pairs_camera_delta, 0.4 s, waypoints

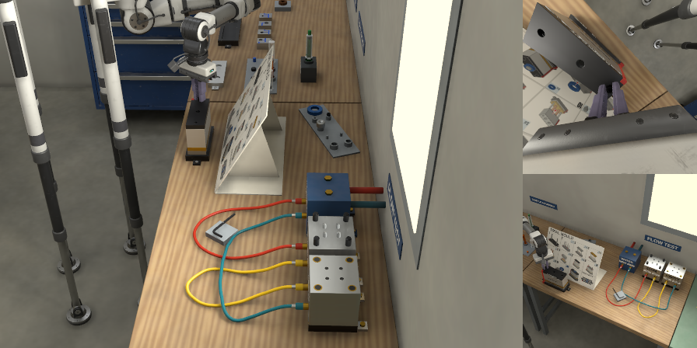R -191 -240 2164, 1 80 59, -80 -35 49, 12. Base. Camera 1230, -1 -81 -59

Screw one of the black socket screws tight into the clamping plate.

position x=+0 y=+0 z=-1 rotation rx=+0.4 ry=+40.5 rz=+30.3 grip=-12 | base forward=+0 left=+0 turn_left=+0.0
